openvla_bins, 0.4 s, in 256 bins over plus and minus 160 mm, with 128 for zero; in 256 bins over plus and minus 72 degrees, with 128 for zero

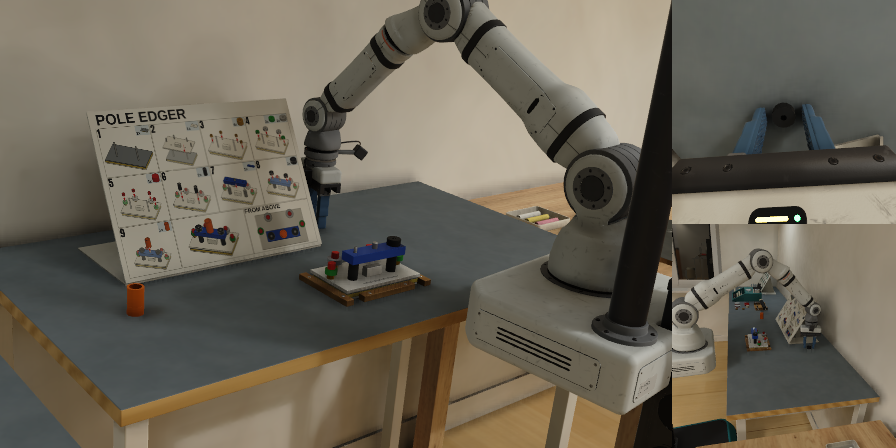R -43 -10 1859, -9 94 32, 44 33 -83, 39. Base. Camera 614, 8 -94 -33

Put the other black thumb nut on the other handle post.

128 128 128 128 128 128 0 128 128 128
